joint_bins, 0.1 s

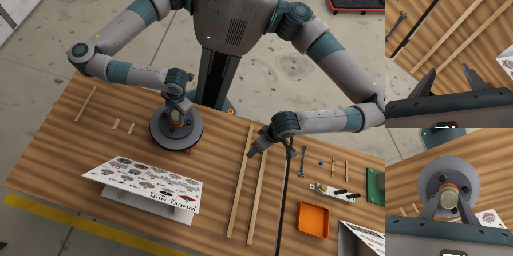R joints 81 32 -82 126 -95 97 121, 463 -101 179, 0 0 -100, 47 88 0, 52. L joints 87 55 -89 123 87 -89 121, 506 270 178, 0 0 -100, 80 -60 0, 80. Torso joints 805. Base. Camera 868 35 1044, -39 -6 -92, -28 96 6

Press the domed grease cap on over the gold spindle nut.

127 128 127 128 127 128 128 84 128 128 128 128 128 128 128 159 128 128 128 128
